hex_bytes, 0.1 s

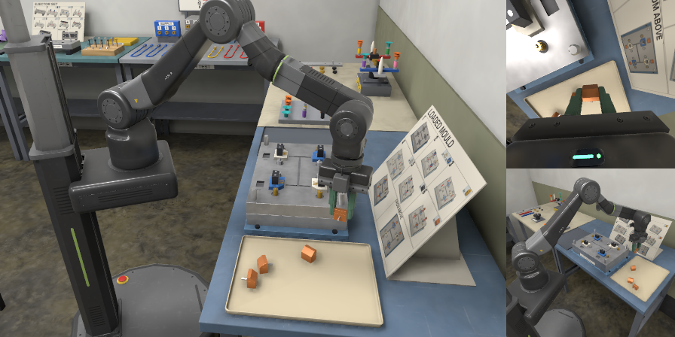R 196 569 805, 0 100 0, 90 0 -44, 30. Base. Camera 687, -1 49 87, 100 2 0

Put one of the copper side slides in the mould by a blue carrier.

8F079375B8048018FDD54800800800
